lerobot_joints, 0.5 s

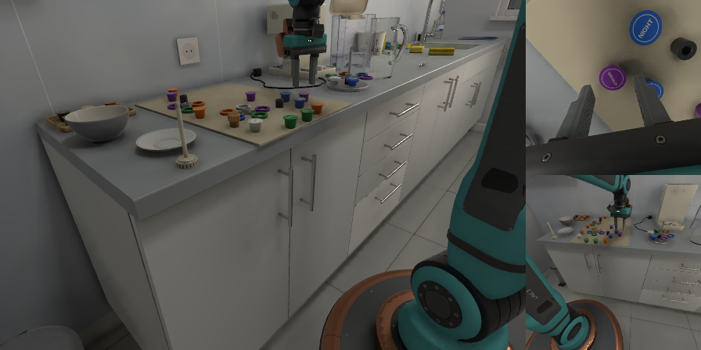R joints 27 -4 108 0 75 -1, 554 -248 915, 0 0 -100, 42 91 0, 45. Camera 109 511 1085, 55 -69 -47, -79 -61 -3
{"j1.pos": 26.6, "j2.pos": -3.7, "j3.pos": 108.4, "j4.pos": -0.2, "j5.pos": 75.1, "j6.pos": -1.5, "grip.pos": 41}

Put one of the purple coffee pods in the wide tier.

{"j1.pos": 26.7, "j2.pos": -3.5, "j3.pos": 109.5, "j4.pos": -0.2, "j5.pos": 73.8, "j6.pos": -1.6, "grip.pos": 41}
